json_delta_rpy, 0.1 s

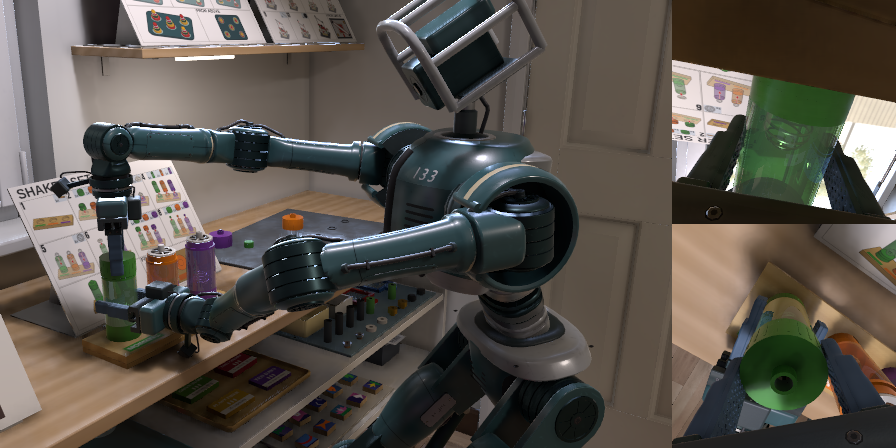R 601 -139 163, 0 0 -100, 0 -100 0, 59. L 611 -147 90, 80 -60 0, 60 80 -1, 57. Base. Camera 530 1021 558, -26 -93 -28, -96 26 1

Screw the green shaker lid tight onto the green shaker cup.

{"right": {"rotation": {"roll": -0.1, "pitch": -0.1, "yaw": -12.0}, "grip": 0.45}, "left": {"grip": 0.43}}
